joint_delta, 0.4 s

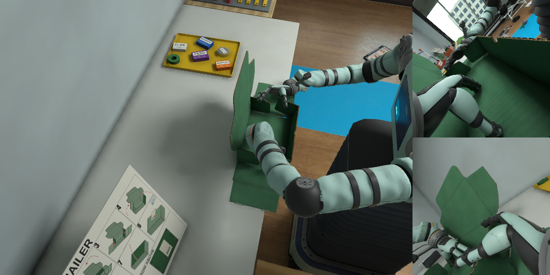R joints 13 37 -19 104 137 -30 1, 471 -116 878, -1 100 1, 99 1 11, 81, tips 23 -6 105, 18 88 105, 9 90 105. L joints 86 47 -90 95 119 -40 -27, 481 28 815, 0 -2 -100, -3 100 -2, 81, tips 13 7 102, 18 -89 104, 3 -87 106. Torso joints 201. Base. Camera 485 774 1812, 15 -58 -80, -96 -27 1

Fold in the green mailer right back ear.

R492486506494505492490500t488495498i499500500m493497501 L576563508565561453536500t500503501i500500500m500497500 T499 B500500500
